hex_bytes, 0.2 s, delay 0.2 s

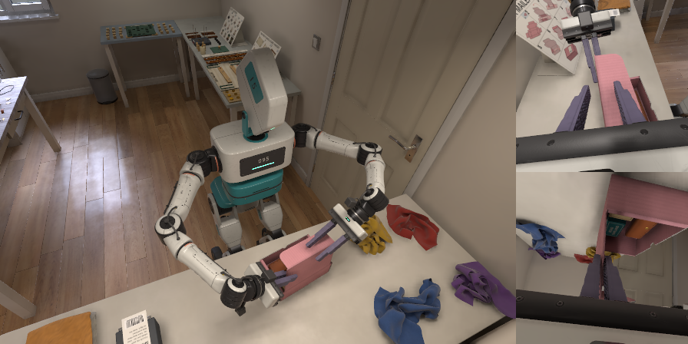R 133 900 435, 71 54 46, -55 1 83, 8. L 207 824 485, -71 61 -36, -45 0 89, 45. Base. Camera 1054, 1 69 72, 100 -2 0

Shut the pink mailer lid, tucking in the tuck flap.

8007FF8007EB806804A45800800800800800800A72800800800
